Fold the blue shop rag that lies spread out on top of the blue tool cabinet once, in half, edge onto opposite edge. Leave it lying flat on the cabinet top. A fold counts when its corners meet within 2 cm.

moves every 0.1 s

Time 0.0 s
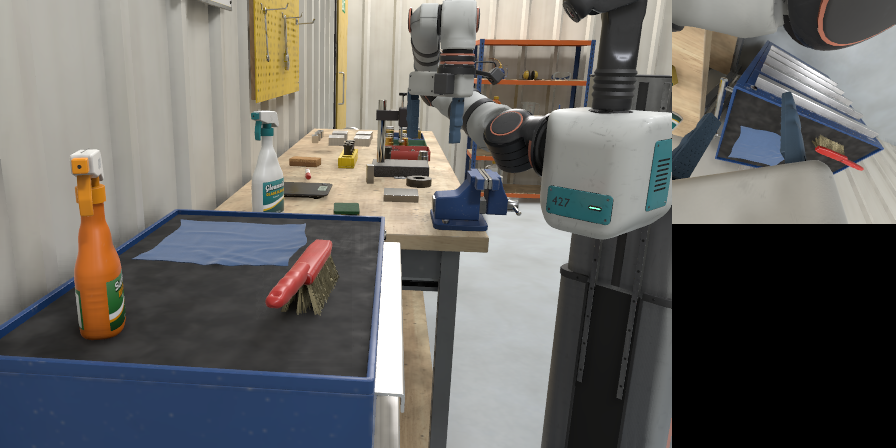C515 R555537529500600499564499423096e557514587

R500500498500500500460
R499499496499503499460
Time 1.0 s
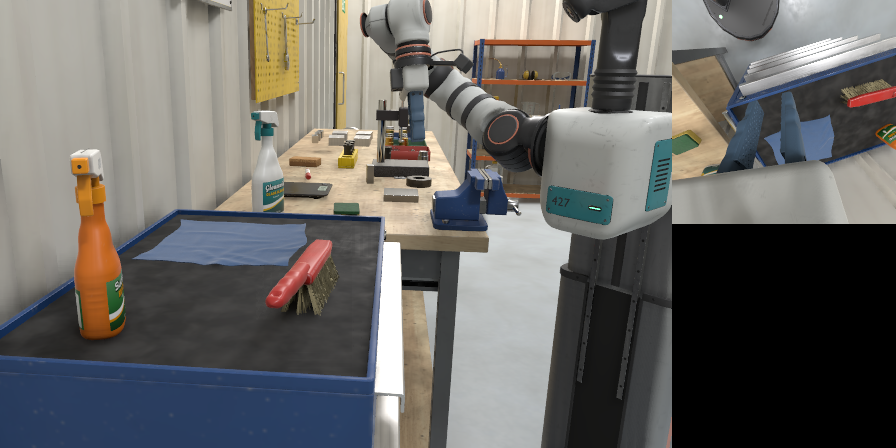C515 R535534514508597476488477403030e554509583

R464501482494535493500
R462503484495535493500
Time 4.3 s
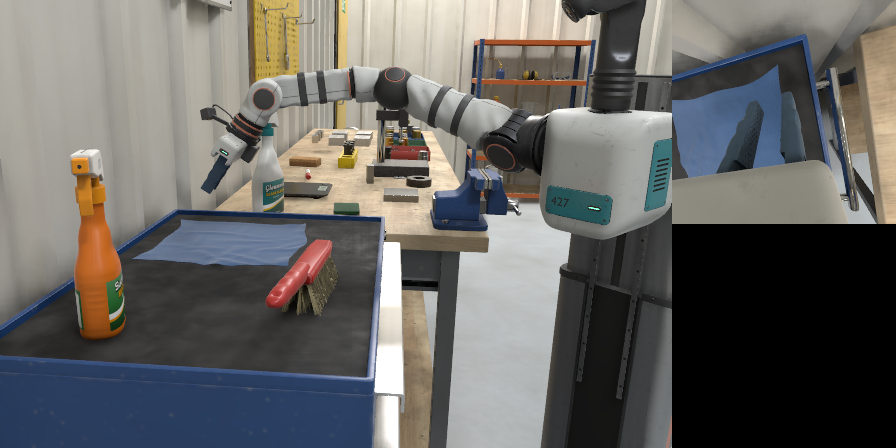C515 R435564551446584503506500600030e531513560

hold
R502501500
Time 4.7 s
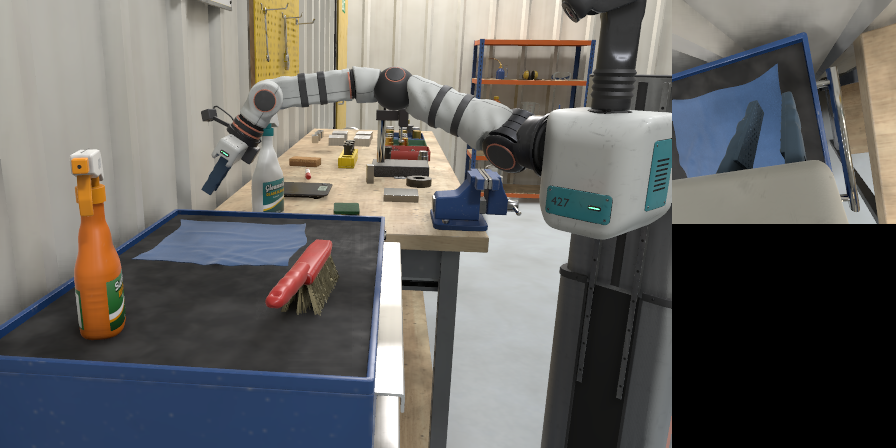C515 R436566551446584503506500600030e531514561

R504527497499499500500
R504529497
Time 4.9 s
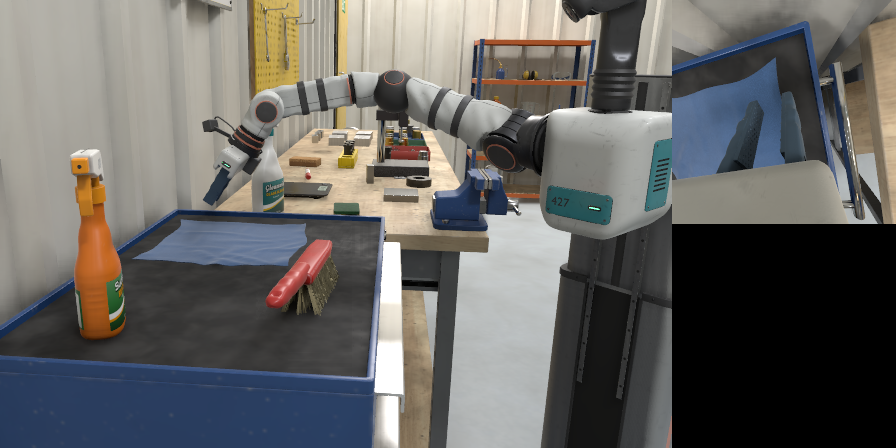C515 R436572550446584503505500600030e530515562

R503523498
R503515499
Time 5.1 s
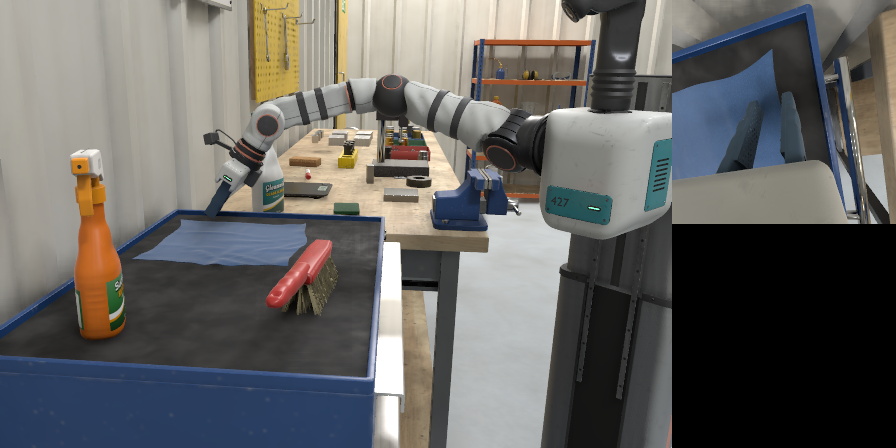C515 R436578550446584502505500600030e530517562

R503510499
R502506499
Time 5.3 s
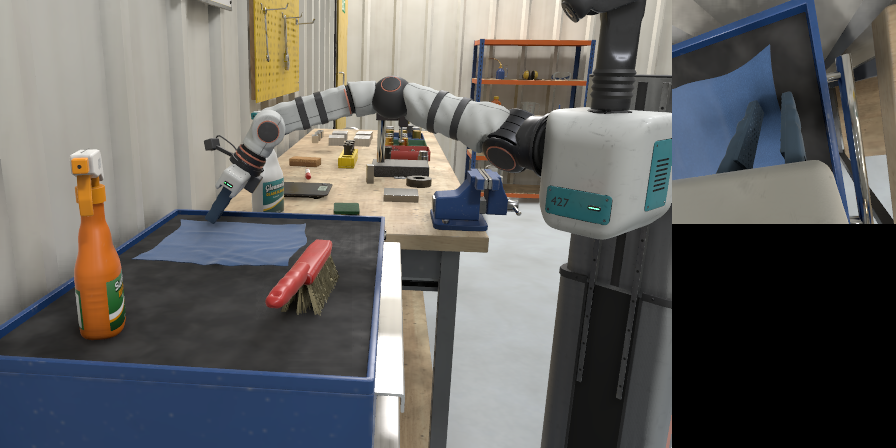C515 R436580550446584502505500600030e530518562

R502503500
hold
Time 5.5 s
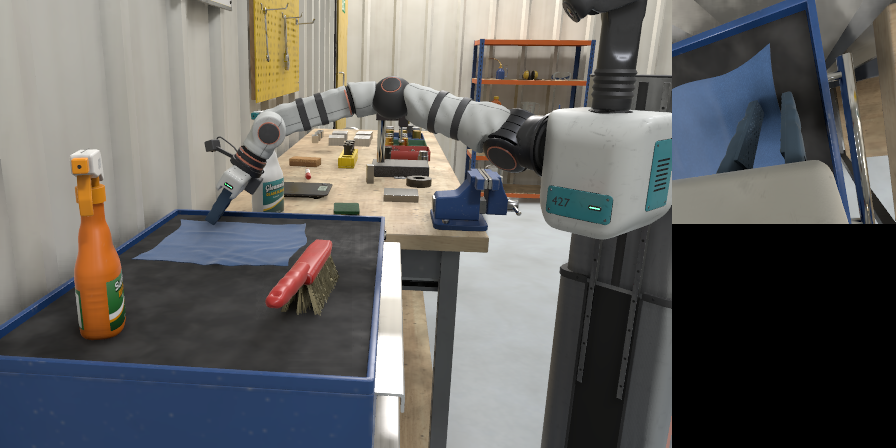C515 R437580550445584502505501600030e530518562

R501502500
hold
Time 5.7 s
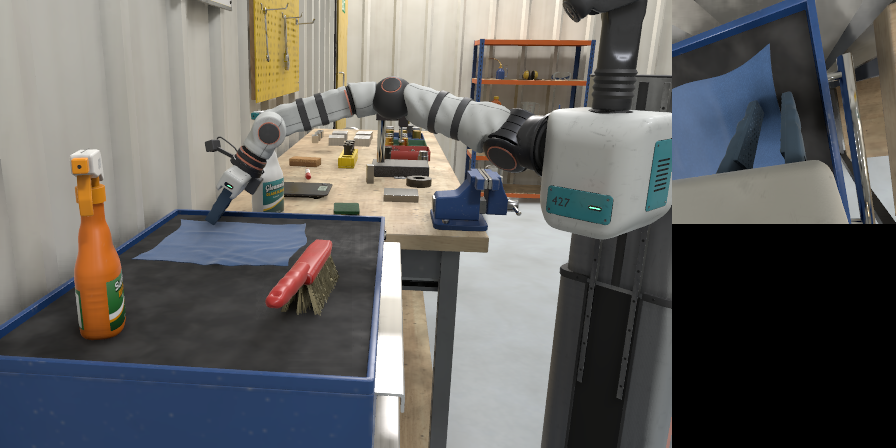C515 R437580550445584502505501600030e530518562

hold
R501501496
